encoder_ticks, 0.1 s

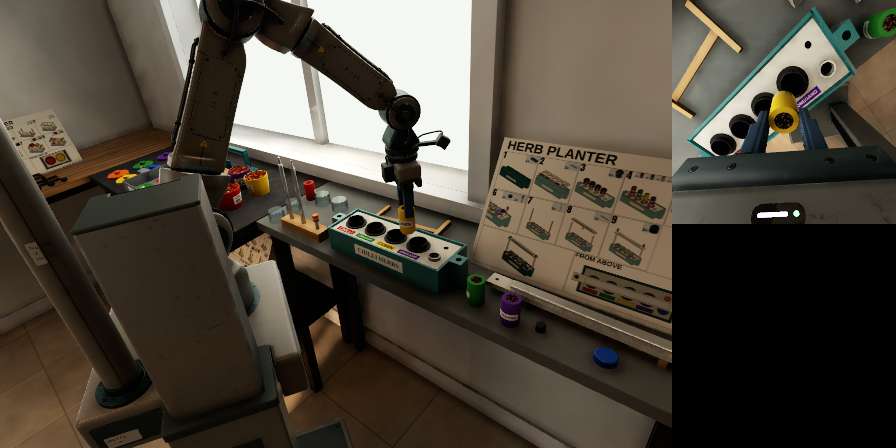R joints 52 26 -31 114 18 45 4, 154 -441 165, 0 -1 -100, -99 14 0, 35. Torso joints 569. Base. Camera -617 -125 624, 85 -17 -50, -27 -95 -14
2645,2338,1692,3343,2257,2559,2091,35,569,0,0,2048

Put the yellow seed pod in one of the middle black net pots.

2602,2339,1701,3359,2261,2543,2136,25,569,0,0,2048
